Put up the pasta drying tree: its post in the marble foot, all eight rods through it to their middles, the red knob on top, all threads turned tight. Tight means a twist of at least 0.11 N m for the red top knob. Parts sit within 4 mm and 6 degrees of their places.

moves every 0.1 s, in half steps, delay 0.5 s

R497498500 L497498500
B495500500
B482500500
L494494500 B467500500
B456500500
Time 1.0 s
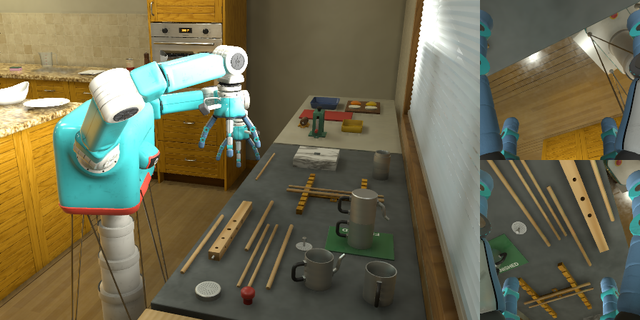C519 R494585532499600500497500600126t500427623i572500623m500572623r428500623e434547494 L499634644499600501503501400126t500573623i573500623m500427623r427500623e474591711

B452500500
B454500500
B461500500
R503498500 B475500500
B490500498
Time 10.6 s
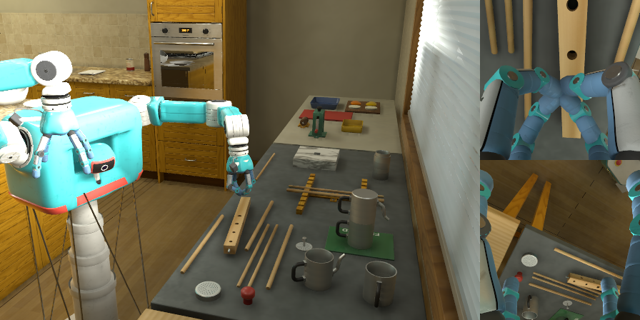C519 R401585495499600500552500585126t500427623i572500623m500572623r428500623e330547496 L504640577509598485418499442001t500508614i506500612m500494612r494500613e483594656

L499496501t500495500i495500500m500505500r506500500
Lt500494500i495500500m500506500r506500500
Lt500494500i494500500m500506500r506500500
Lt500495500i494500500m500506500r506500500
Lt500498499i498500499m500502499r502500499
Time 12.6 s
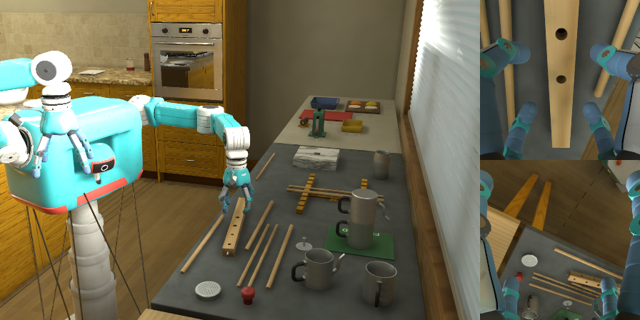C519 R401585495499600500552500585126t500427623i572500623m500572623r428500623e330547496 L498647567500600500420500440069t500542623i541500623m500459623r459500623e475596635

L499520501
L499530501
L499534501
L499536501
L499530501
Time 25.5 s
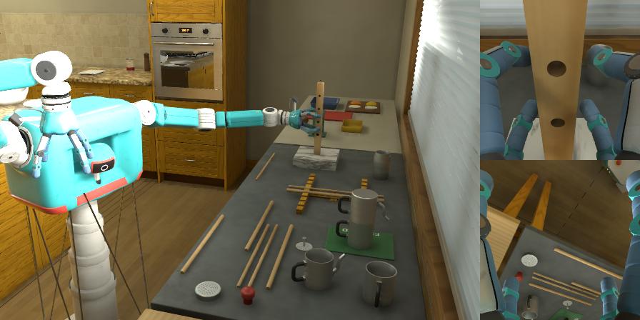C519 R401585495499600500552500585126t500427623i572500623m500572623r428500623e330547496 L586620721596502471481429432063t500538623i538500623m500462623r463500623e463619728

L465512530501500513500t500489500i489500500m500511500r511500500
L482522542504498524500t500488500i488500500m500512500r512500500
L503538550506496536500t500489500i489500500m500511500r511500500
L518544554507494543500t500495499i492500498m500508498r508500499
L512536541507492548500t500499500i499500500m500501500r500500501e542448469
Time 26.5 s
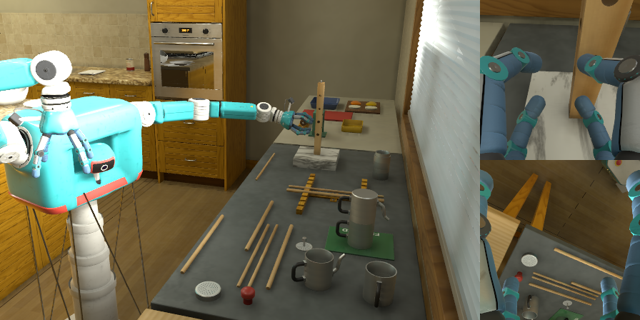C519 R401585495499600500552500585126t500427623i572500623m500572623r428500623e330547496 L578630734593527474501430429043t500528623i528500623m500472623r472500623e458608735

L423490424508492555500
L423488424508492555500t500501501
L424490426507492554500
L426490424507494554500
L431490430507494548500
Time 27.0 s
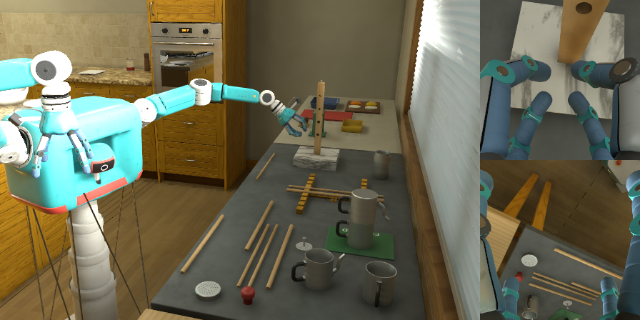C519 R401585495499600500552500585126t500427623i572500623m500572623r428500623e330547496 L567634727569570484538446425032t500524622i522500621m500478621r478500622e458588734

L441492440506494541500
L456494456505496531500
L471494472502498523500
L483496485501498513500
hold
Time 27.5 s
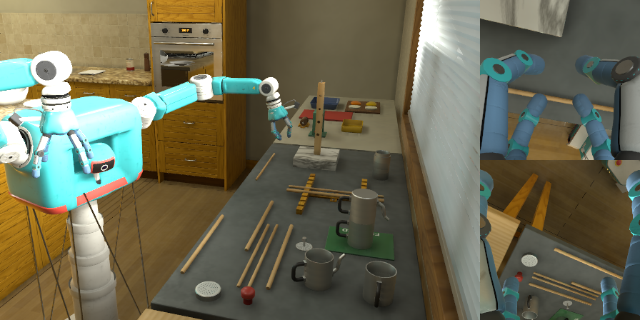C519 R401585495499600500552500585126t500427623i572500623m500572623r428500623e330547496 L546632706526596495563479426040t500527623i527500623m500473623r474500623e462584730

hold
hold
hold
hold
L499500501
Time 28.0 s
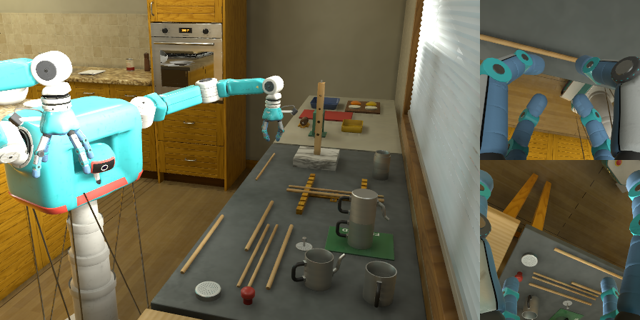C519 R401585495499600500552500585126t500427623i572500623m500572623r428500623e330547496 L535630696501600500569500428040t500527623i527500623m500473623r474500623e468586724

hold
hold
hold
B502500500
B509500500
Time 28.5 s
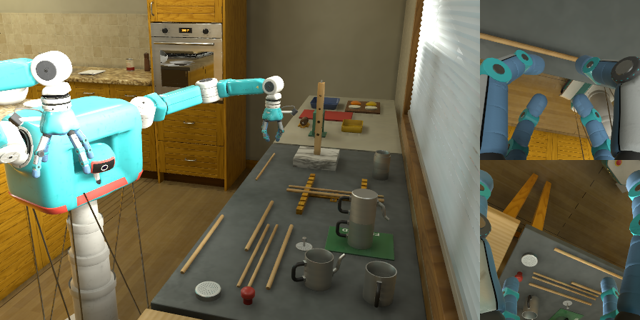C519 R401585495499600500552500585126t500427623i572500623m500572623r428500623e330547496 L534630696500600500569500428040t500527623i527500623m500473623r474500623e468586724

B521500500
B533500500
B543500500
B551500500
B558500500
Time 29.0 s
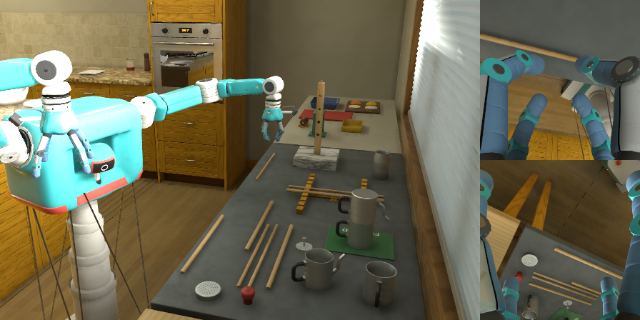C519 R401585495500600500552500585126t500427623i572500623m500572623r428500623e330547496 L535630695501600500569499428040t500527623i527500623m500473623r474500623e468586724

B561500500
B562500500
B561500500
B555500500
B548500500
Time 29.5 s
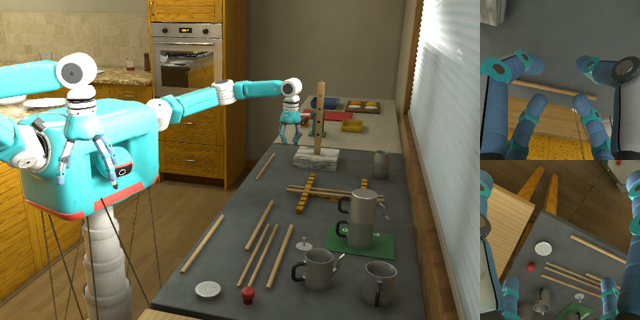C519 R420585483500600500552500585126t500427623i572500623m500572623r428500623e347547485 L554631683501600500569499428040t500527623i527500623m500473623r474500623e485586713

B539500500
B527500500
B515500500
B505500496
B500500483
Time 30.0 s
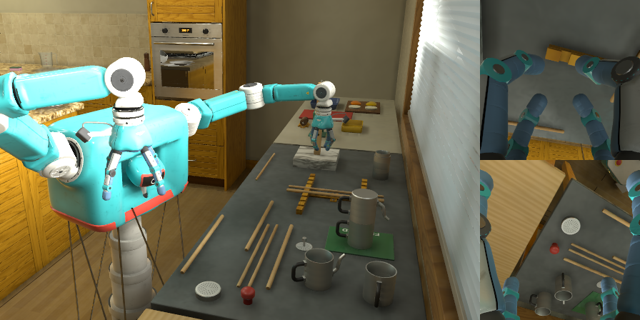C519 R448585465499600500552500585126t500427623i572500623m500572623r428500623e375547468 L582631666500600500569500428040t500527623i527500623m500473623r474500623e513586696

B499500465
R499498499 L502498496 B499499449
R499500496 L503498494 B499498440
L502498496500502500500 B499497438
B499495444
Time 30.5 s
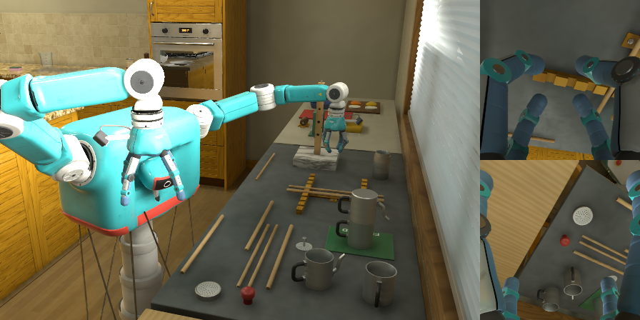C519 R456585460499600500553500585126t500427623i572500623m500572623r428500623e385547461 L591631660500600500569500427040t500527623i527500623m500473623r474500623e523586689

B500493455
L499498501 B500491468
B500490486
R501496504 L498498507500498500500
hold
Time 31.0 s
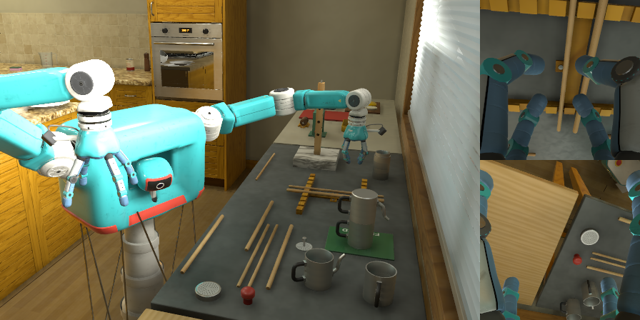C519 R430585456500600500569500573126t500427623i572500623m500572623r428500623e364547471 L603631625500600500552499415040t500527623i527500623m500473623r474500623e542587669

hold
L500498500
hold
hold
hold
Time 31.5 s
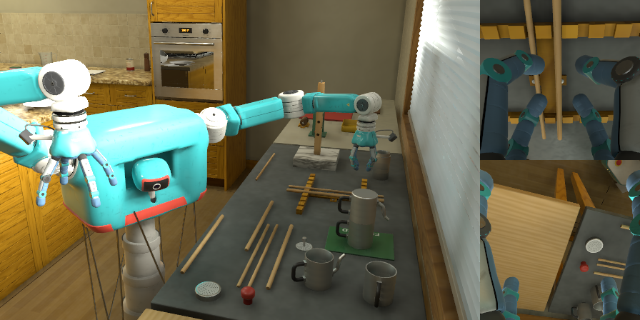C519 R422585456500600500574500568126t500427623i572500623m500572623r428500623e354547477 L605631613500600500547500412040t500527623i527500623m500473623r474500623e549587658

hold
L514508498 B500500500
L531520495
L547534491
L557544487501498501500
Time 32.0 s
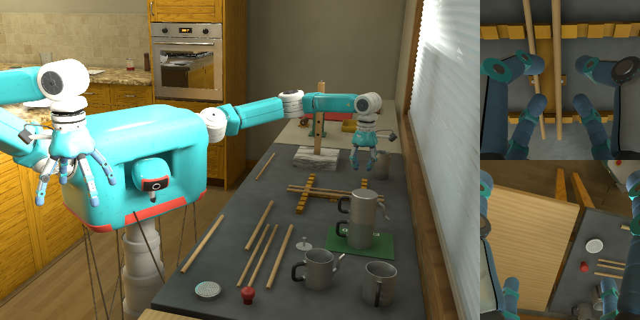C519 R421585456500600500574500567126t500427623i572500623m500572623r428500623e353547477 L605631612500600500546500411040t500527623i527500623m500473623r474500623e549587658

L550548489
L537544492
L520534498
L507524499
hold
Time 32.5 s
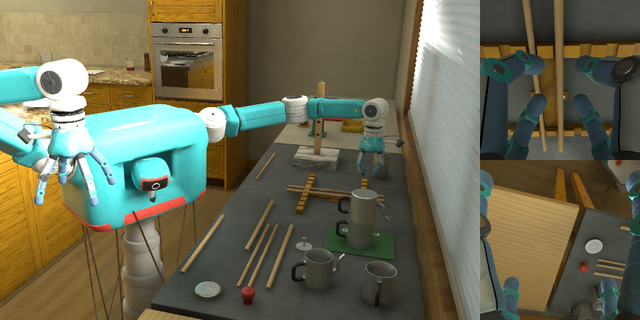C519 R421585457500600500574500567126t500427623i572500623m500572623r428500623e353547477 L613637611500600500547500411040t500527623i527500623m500473623r474500623e551590652

L499502501
hold
hold
hold
L499496501
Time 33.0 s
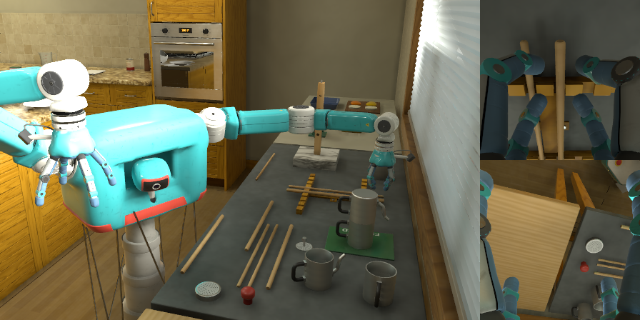C519 R421585456499600501574500567126t500427623i572500623m500572623r428500623e353547477 L620647609499600501547501412040t500527623i527500623m500473623r474500623e555596639

hold
L499494501
hold
L499496501
hold
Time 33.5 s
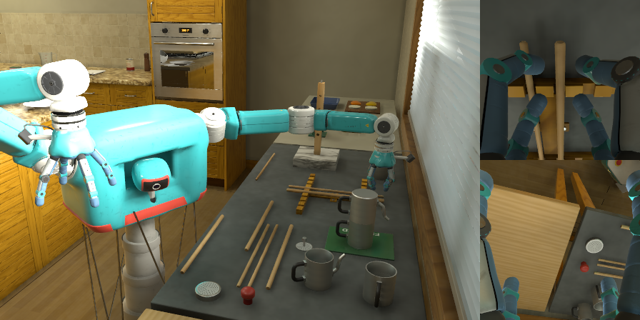C519 R421585456499600501574500567126t500427623i572500623m500572623r428500623e353547477 L620647609499600500547501412040t500527623i527500623m500473623r474500623e555597640

hold
L499510501
L499522501
L500532500
L500536500
L499536501
L499530501
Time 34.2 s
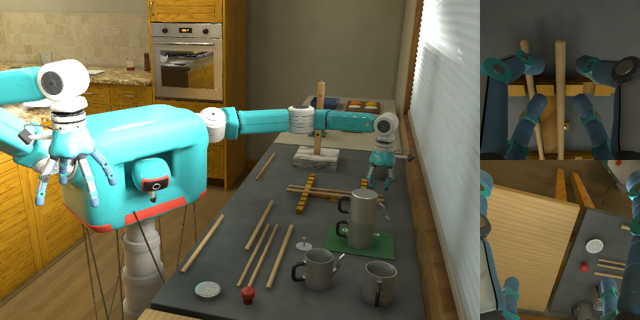C519 R421585456499600501574500567126t500427623i572500623m500572623r428500623e353547477 L620647609499600500547501412040t500527623i527500623m500473623r474500623e555596640

L499522501
L499512501
L499504501
hold
L500498500
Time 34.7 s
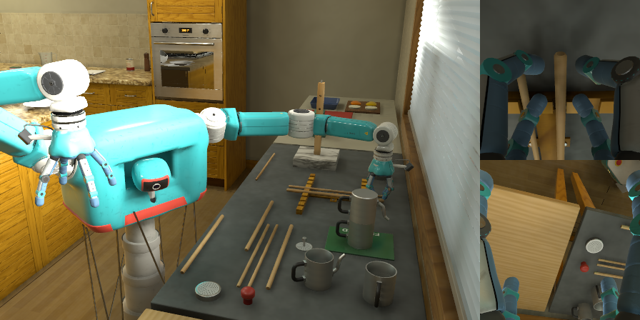C519 R421585456499600501574500567126t500427623i572500623m500572623r428500623e353547477 L620656609499600500547501412040t500527623i527500623m500473623r474500623e555600640

Lt500495500i495500500m500505500r505500500
hold
Lt500495500i494500500m500506500
Lt500495500i494500500m500506500r505500500
Lt500495500i494500500m500506500r505500500
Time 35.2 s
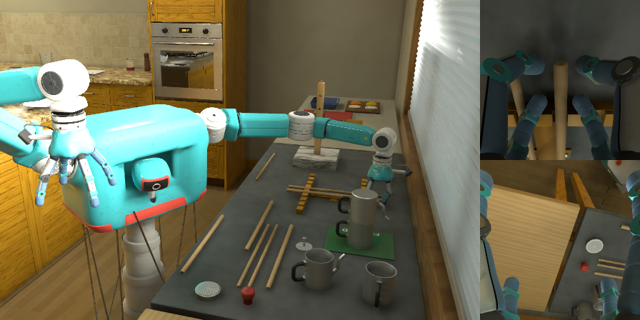C519 R421585456499600501574500567126t500427623i572500623m500572623r428500623e353547477 L620660609499600500547501412040t500527623i527500623m500473623r474500623e555602640

Lt500495500i494500500m500506500r505500500
Lt500495500i494500500m500506500r505500500
Lt500495500i494500500m500506500r505500500
Lt500500499i499500500m500501500r505500500
Lt500494497i490500495m500510495r508500496
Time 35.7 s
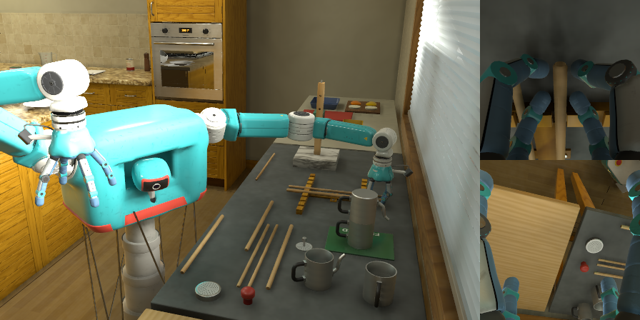C519 R421585456499600501574500567126t500427623i572500623m500572623r428500623e353547477 L620660609499600500547501412028t500521623i521500623m500479623r479500623e555602640

Lt500484491i476500485m500523485r522500487
Lt500476484i466500473m500534473r532500475
Lt500475483i466500472m500534472r533500473
Li467500473m500533473r532500474
Lt500477484i467500474m500533474r531500475
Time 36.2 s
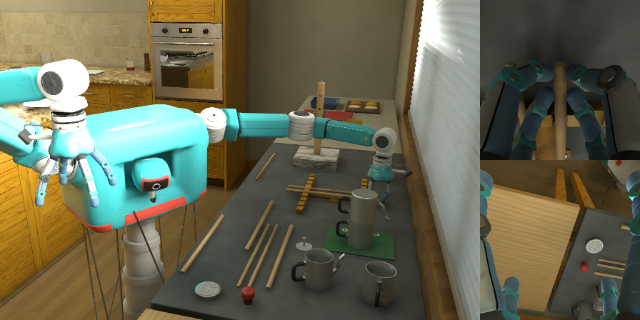C519 R421585456499600501574500567126t500427623i572500623m500572623r428500623e353547477 L620660609499600500547501412018t500516624i516500625m500484625r484500624e555602640

hold
hold
L499484501
L499470501
L497456503
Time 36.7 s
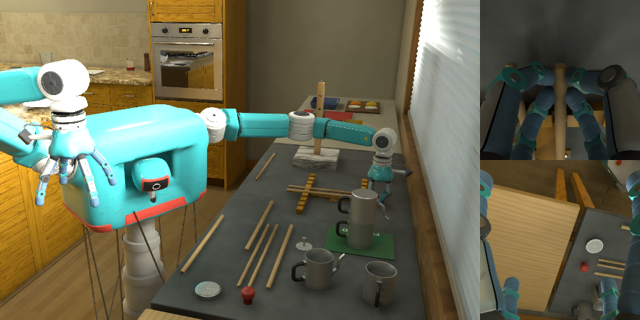C519 R421585456499600501574500567126t500427623i572500623m500572623r428500623e353547477 L620660609499600500547501412013t500513622i513500622m500487622r487500622e555602640

L493446504501504501500
L483444505501512501500
L472448508500520500500
L456458517500530500500
L443468521500540500500
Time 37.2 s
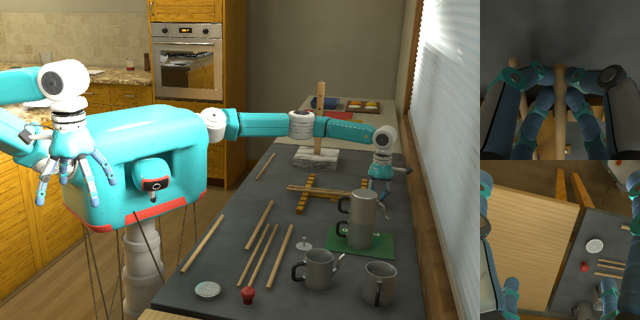C519 R421585456499600501574500567126t500427623i572500623m500572623r428500623e353547477 L620657609499600500547501412013t500513622i513500622m500487622r487500622e555601640

L436476522500546500500
L431480524500550500500
L429480524499552501500
L429480524499550501500
L429480524501550501500
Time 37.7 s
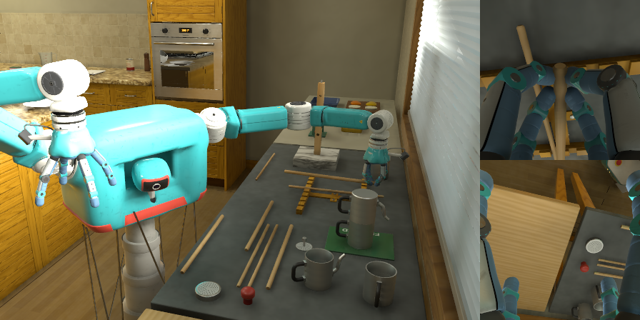C519 R421585456499600501574500567126t500427623i572500623m500572623r428500623e353547477 L614644611499600501533501406013t500513622i513500622m500487622r487500622e553594649

L429478524501550501500
L431480524499550501500
L431480524499550501500
L430480525501550501500
L431480524501550501500
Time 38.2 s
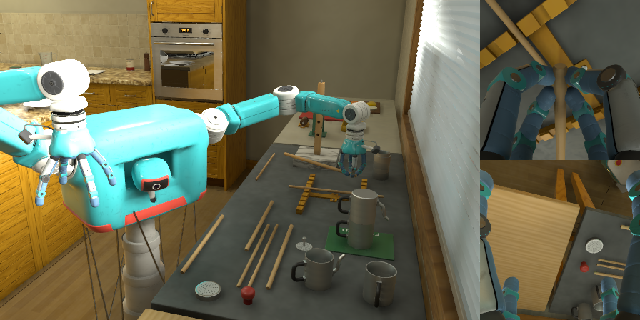C519 R421585456499600501574500567126t500427623i572500623m500572623r428500623e353547477 L596639618500600500487500401013t500513622i513500622m500487622r487500622e543583668

L433480525499550501500
L437482527499546501500
L448486530500540500500
L462492533500532500500
L479498533500520500500
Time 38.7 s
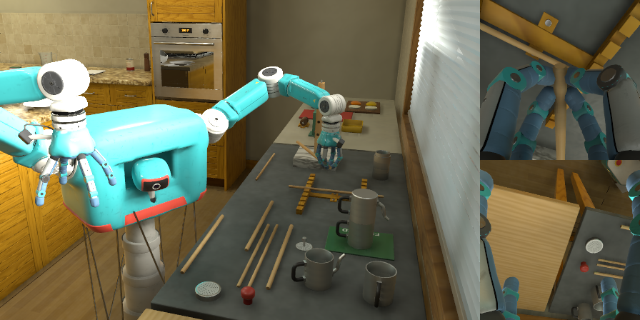C519 R421585456499600501574500567126t500427623i572500623m500572623r428500623e353547477 L577634624500600500442501419013t500513622i513500622m500487622r487500622e529568679

L494500531501510501500
L501502524501504501500
L502502517
L501500510
hold
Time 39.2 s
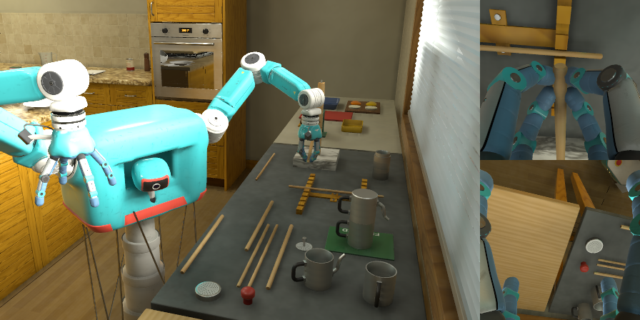C519 R421585456499600501574500567126t500427623i572500623m500572623r428500623e353547477 L561630632500600499414500448013t500513622i513500622m500487622r487500622e514557684

hold
hold
L500498500
hold
L501500499
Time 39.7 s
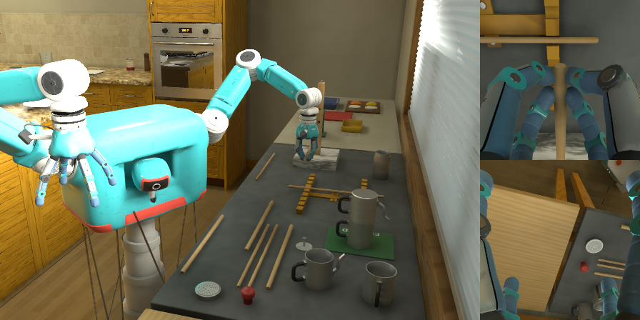C519 R421585456499600501574500567126t500427623i572500623m500572623r428500623e353547477 L561631637500600500412500452013t500513622i513500622m500487622r487500622e510555685

hold
hold
hold
hold
L501496504
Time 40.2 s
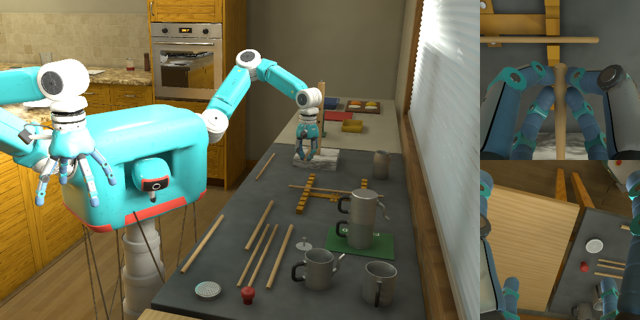C519 R421585456500600501574500567126t500427623i572500623m500572623r428500623e353547477 L561631637500600500412500452013t500513622i513500622m500487622r487500622e510555685

L504496510
L505496511
L504496510
L503496509
L503496509
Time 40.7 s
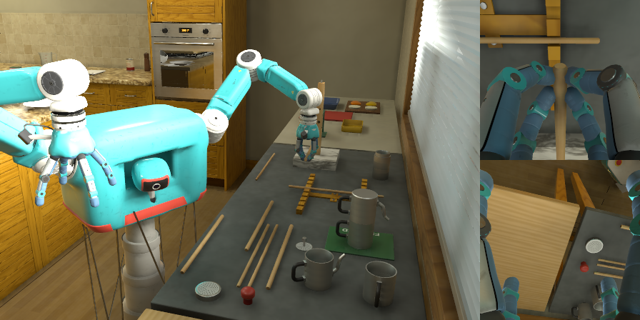C519 R421585456500600501574500567126t500427623i572500623m500572623r428500623e353547477 L561631637500600500412500452013t500513622i513500622m500487622r487500622e511556685

L503498511
L503498511
L503498511
L503498511
L503498511
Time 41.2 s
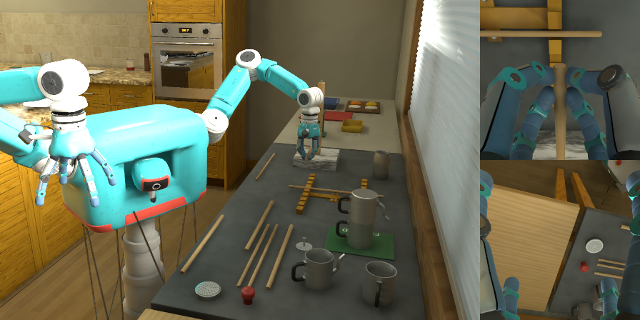C519 R421585456499600501574500567126t500427623i572500623m500572623r428500623e353547477 L562631640500600500412500452013t500513622i513500622m500487622r487500622e510555685

L503496509
hold
L499498501
L499498501
hold
